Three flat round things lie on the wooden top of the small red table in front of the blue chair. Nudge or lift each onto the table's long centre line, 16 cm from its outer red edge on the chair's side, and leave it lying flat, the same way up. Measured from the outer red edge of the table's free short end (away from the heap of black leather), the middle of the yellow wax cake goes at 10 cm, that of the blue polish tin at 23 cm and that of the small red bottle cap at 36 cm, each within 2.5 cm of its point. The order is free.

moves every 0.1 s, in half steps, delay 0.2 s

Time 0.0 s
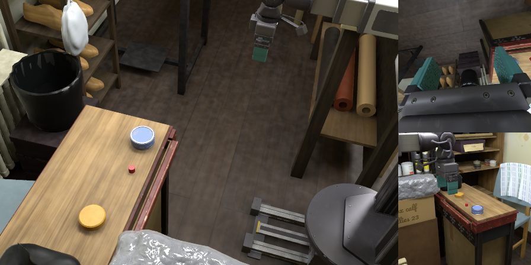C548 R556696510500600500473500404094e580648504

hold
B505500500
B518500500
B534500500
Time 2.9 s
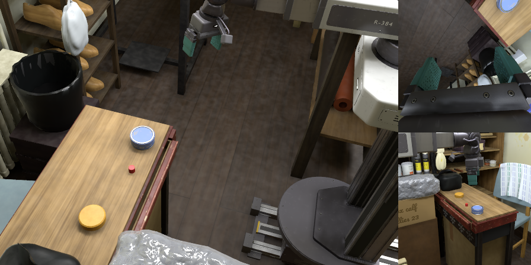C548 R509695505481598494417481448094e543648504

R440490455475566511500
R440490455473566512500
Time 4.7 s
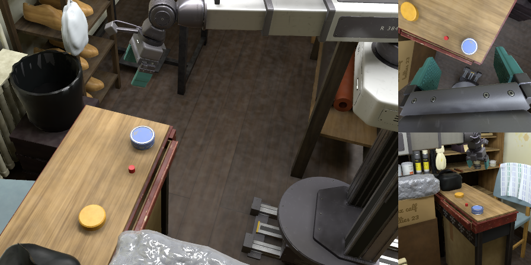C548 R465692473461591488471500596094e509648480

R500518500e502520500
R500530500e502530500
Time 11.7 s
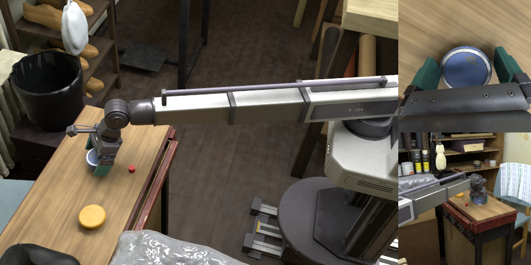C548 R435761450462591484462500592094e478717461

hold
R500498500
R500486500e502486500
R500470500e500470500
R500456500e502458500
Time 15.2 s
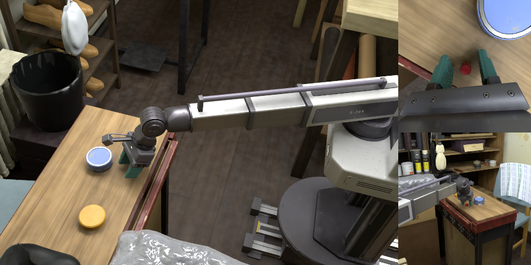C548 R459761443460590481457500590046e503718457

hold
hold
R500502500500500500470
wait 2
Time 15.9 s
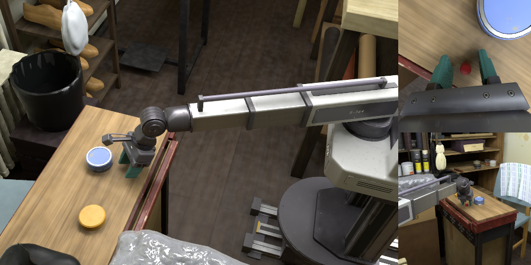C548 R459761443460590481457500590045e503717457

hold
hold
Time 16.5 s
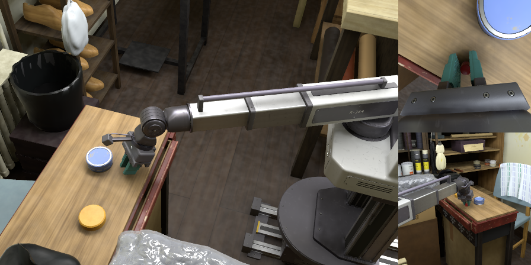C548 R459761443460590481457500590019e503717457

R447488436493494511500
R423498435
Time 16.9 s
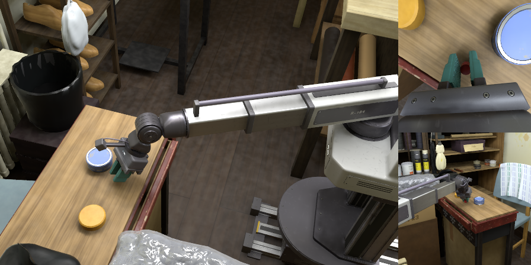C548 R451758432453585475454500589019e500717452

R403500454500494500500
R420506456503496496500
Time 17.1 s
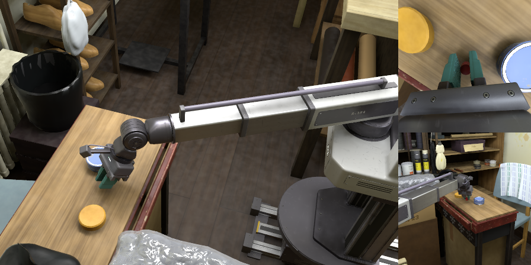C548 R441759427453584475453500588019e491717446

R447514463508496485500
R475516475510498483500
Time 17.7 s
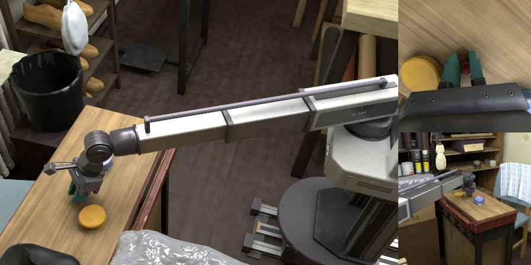C548 R426761418462590478450500587019e468717435

hold
hold
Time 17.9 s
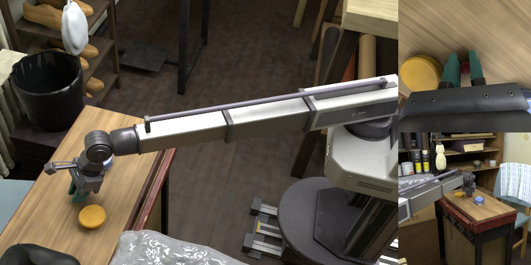C548 R426761418462590478450500587019e469717435

R500500500500500500519
hold
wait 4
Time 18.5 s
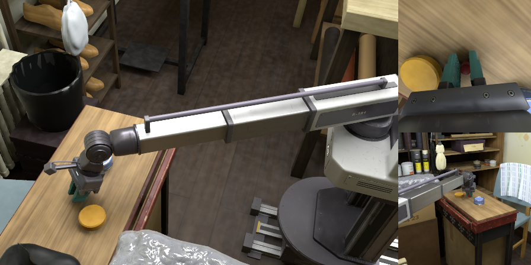C548 R426761418462590478450500587019e468717435

hold
hold
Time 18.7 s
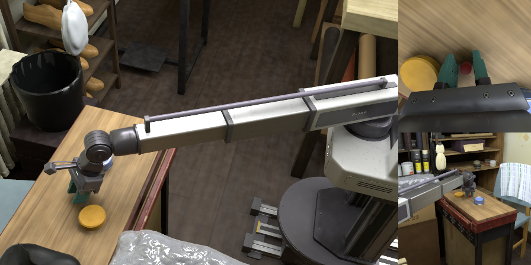C548 R426761418462590478450500587033e468717435

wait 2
R500496500
R500482500e498482500
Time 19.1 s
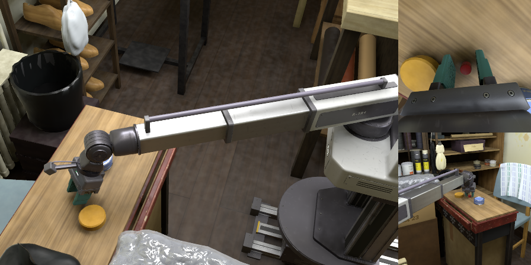C548 R426761418462590478450500587038e468717436

R500466500e498466500
R500454500e500458500
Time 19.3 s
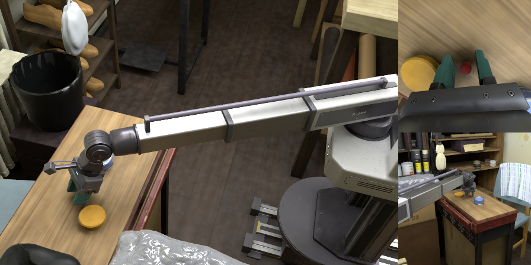C548 R426761418462590478450500587038e468717435

R500456500e498456500
R500466500e498466500
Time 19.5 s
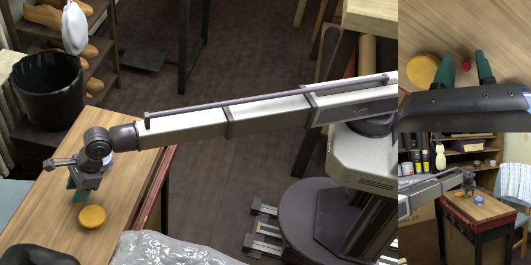C548 R426757418462590478450500587038e468714436

hold
hold
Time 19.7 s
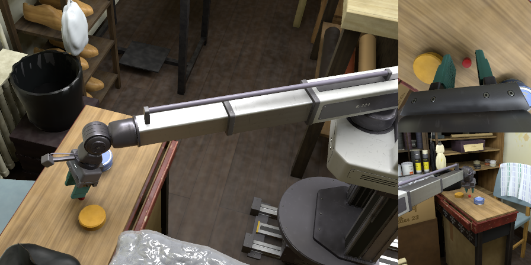C548 R426752418462590478450500587038e468709435

hold
hold
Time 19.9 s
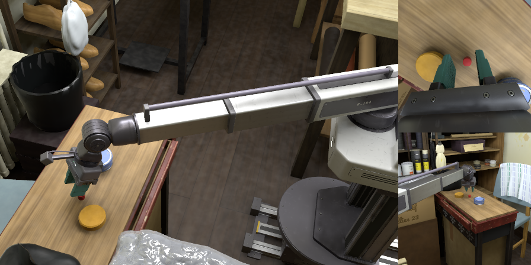C548 R426751418462590478450500587038e468707435

R503500494500498500540
R523500461502494498540
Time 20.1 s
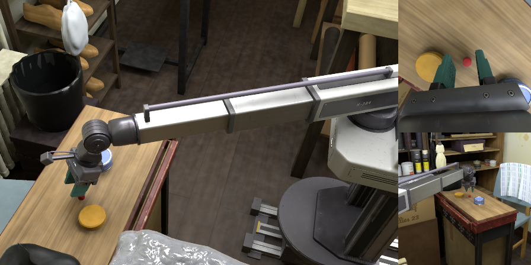C548 R426751418462590478450500587038e468707435

R543500428502490498540
R551500413500488500540
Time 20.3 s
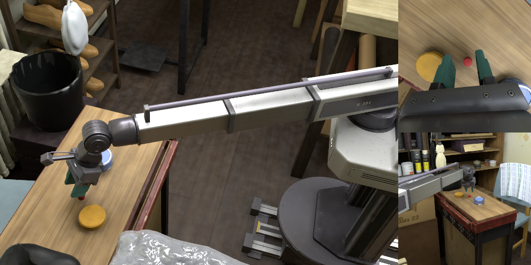C548 R427751417462590478449500586038e469707435

R545502426500490500540
R528502454500492498540
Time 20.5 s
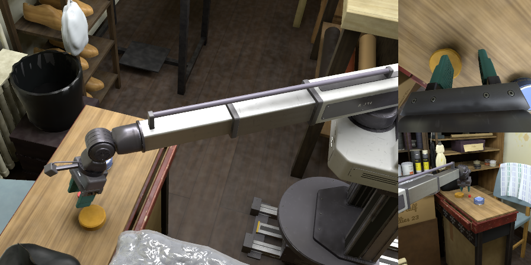C548 R432751408464590477446500584050e472707429

R510500483
R500500498500500500500
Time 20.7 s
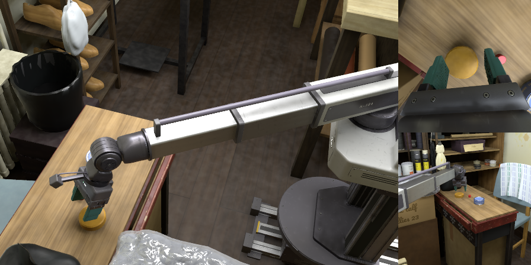C548 R435751402464590476444500583063e476707423

hold
hold
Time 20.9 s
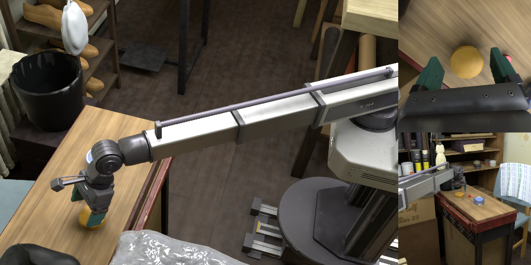C548 R437751400465590475442500582081e477707421

hold
hold
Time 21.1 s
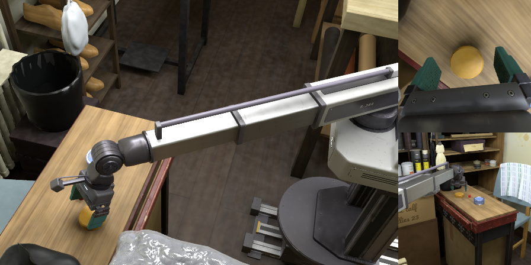C548 R436751400465590475443500582094e477707421

R500504500
R500518500e500518502
R500534500e500534500
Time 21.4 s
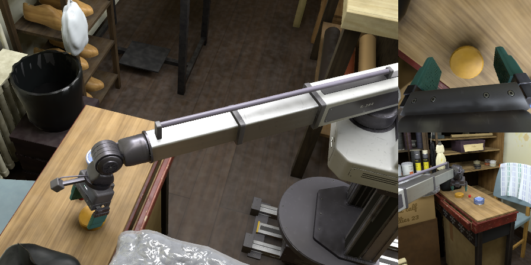C548 R436751400465590475443500582094e477707421

R500546500e498544500
R500544500e500544502
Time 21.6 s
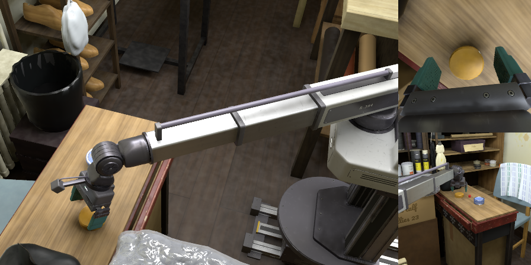C548 R436754400465590475443500582094e477709421

R500532500e500532502
hold
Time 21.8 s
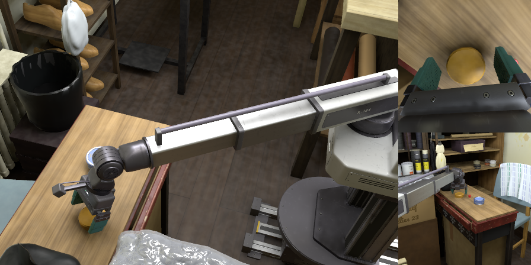C548 R436757400465590475443500582094e477713421

hold
hold
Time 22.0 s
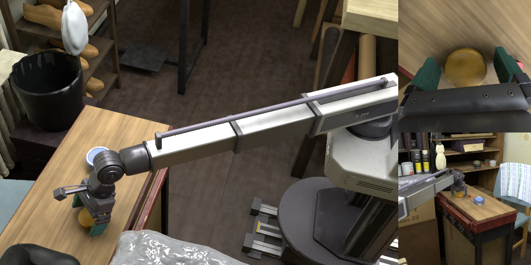C548 R436761400465590475443500582094e477717421

R500500500
hold
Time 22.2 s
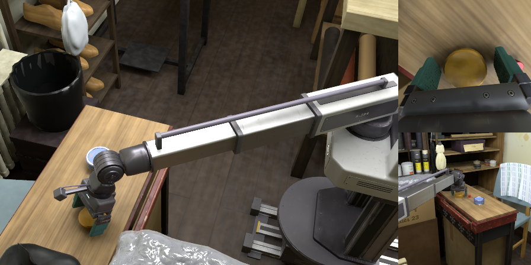C548 R436761400465590475443500582094e477717421

R500500500500500500474
hold
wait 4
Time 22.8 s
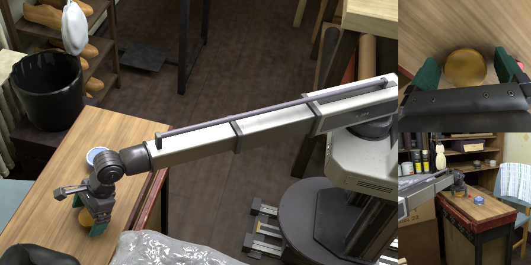C548 R436761400465590475443500582094e477717421

hold
hold
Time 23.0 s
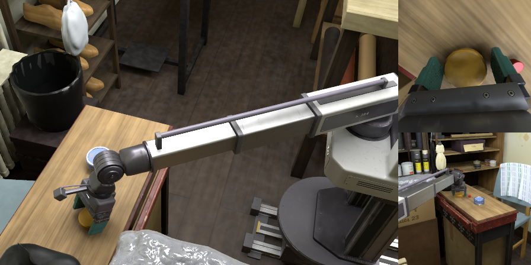C548 R436761400465590475443500582079e477717421

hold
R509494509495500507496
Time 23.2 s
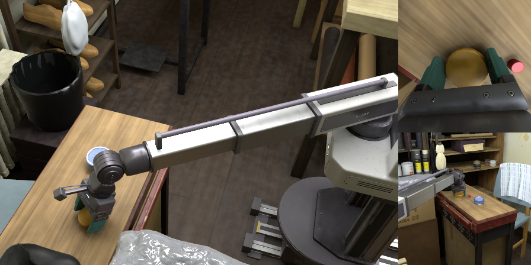C548 R436761400465590475443500582071e477717421

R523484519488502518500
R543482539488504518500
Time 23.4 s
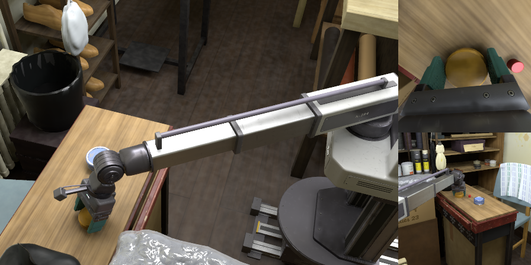C548 R437761400465590475442500582071e477717421

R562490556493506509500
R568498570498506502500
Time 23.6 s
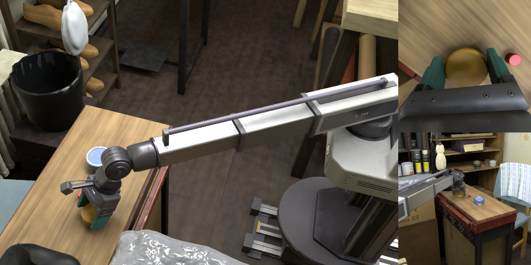C548 R440759403458586471443500582072e481717424

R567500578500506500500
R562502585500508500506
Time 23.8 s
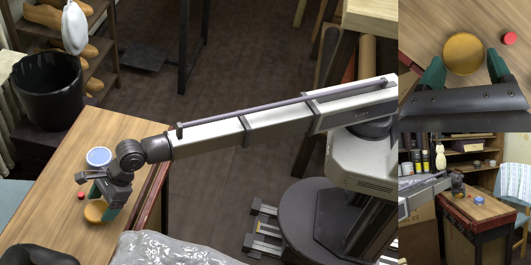C548 R446758409456585471445500584072e489717430

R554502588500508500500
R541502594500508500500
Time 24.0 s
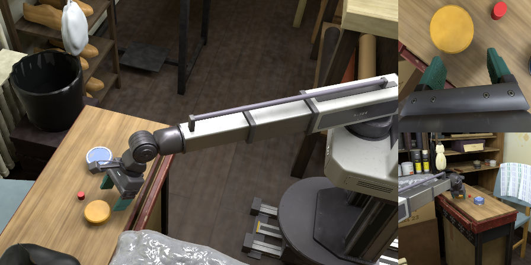C548 R453758417455585471447500585072e497717437

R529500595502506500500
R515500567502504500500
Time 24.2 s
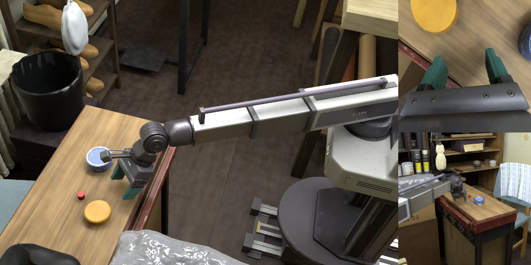C548 R459758427454584473449500586067e504717445

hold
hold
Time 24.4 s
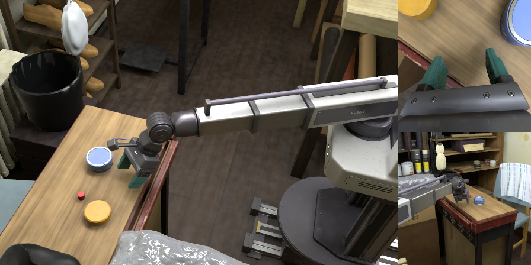C548 R461758436453584474451500587068e507717453

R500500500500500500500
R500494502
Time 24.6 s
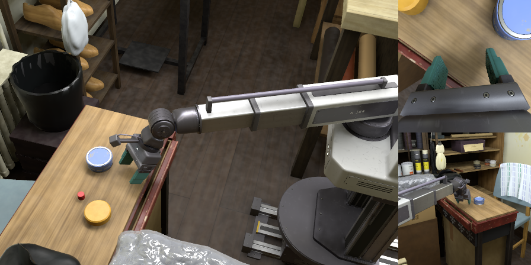C548 R461758438453584474452500587068e508717456

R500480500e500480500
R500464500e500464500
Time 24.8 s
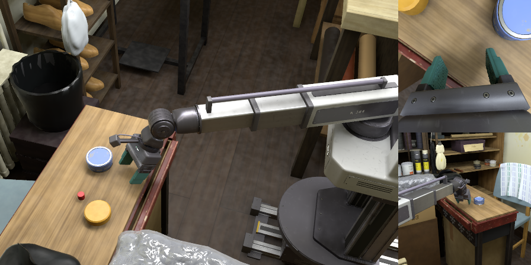C548 R461758438453584474452500587068e508717456

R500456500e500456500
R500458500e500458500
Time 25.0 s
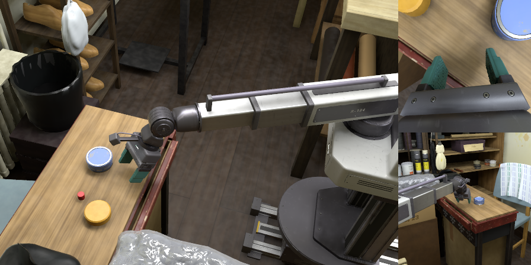C548 R461756438453584474452500587068e508716456

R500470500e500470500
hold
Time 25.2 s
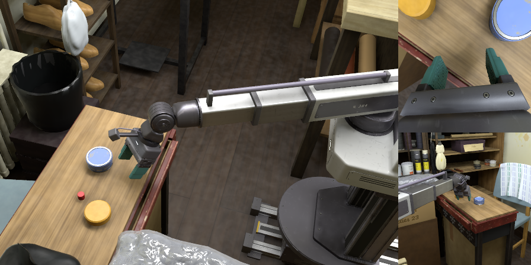C548 R461751438453584474452500587068e508711456

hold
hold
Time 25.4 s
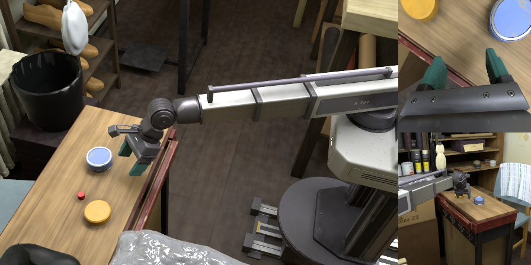C548 R461748438453584474452500587068e508708456

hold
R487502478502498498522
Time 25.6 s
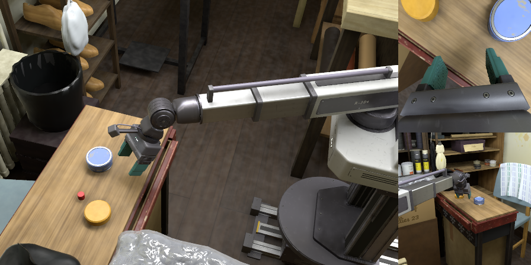C548 R461749438453584474452500587068e508707456

R470504454501496496500
R455506431503494496500
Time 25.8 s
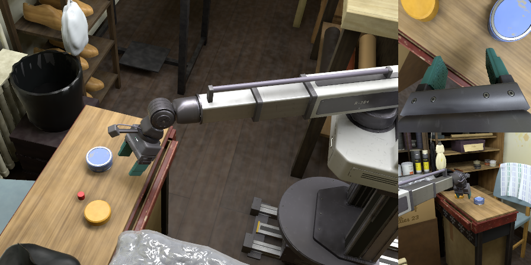C548 R461749438453584474452500587068e509707456

R449506420505494493500
R448506414505494493500
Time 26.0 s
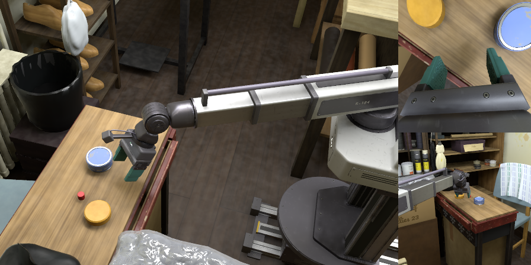C548 R457749432455585474450500587075e505707452

R448506414503494494500
R447506416503492494500
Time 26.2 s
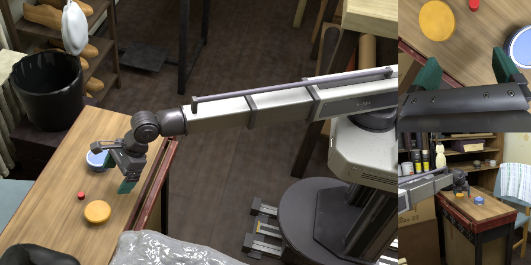C548 R452750423458587475448500585090e498707445

R449506420503492494500
R457504431503494494500
